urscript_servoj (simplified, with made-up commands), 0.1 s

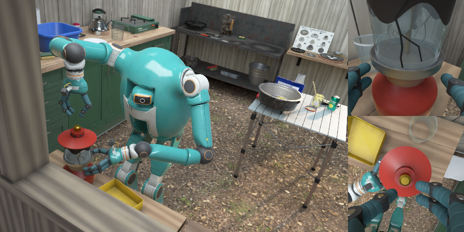R joints 119 38 -70 72 103 -102 133, 526 -26 330, 0 0 -100, 32 -95 0, 27, tips 0 -22 144, 12 22 145, -12 22 145. L joints 29 32 -31 114 -141 29 -95, 499 7 94, 62 -74 -26, -77 -64 0, 108, tips 0 63 146, 12 -62 147, -12 -62 147. Torso joints 446. Base. Camera 1249 728 912, -79 -38 -48, -49 86 13
right: servoj([2.0807, 0.6547, -1.2290, 1.2503, 1.8031, -1.7847, 2.3295])
right: rq_move(201)
right: set_thumb([0.000, -0.022, 0.144])
right: set_index([0.012, 0.022, 0.145])
right: set_middle([-0.012, 0.022, 0.145])
left: servoj([0.5019, 0.5628, -0.5354, 1.9916, -2.4575, 0.5147, -1.6634])
left: rq_move(37)
left: set_thumb([0.000, 0.063, 0.146])
left: set_index([0.012, -0.062, 0.147])
left: set_middle([-0.012, -0.062, 0.147])
set_torso([0.446])
set_base([0.000, 0.000, 0.0000])

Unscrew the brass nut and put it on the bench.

right: servoj([2.0668, 0.6529, -1.2314, 1.2609, 1.7947, -1.7721, 2.3348])
right: rq_move(187)
right: set_thumb([0.000, -0.026, 0.146])
right: set_index([0.012, 0.025, 0.147])
right: set_middle([-0.012, 0.025, 0.147])
left: servoj([0.5439, 0.5098, -0.5544, 1.9232, -2.4791, 0.5118, -1.6694])
left: rq_move(60)
left: set_thumb([0.000, 0.056, 0.146])
left: set_index([0.012, -0.057, 0.147])
left: set_middle([-0.012, -0.057, 0.147])
set_base([0.000, 0.000, 0.0001])
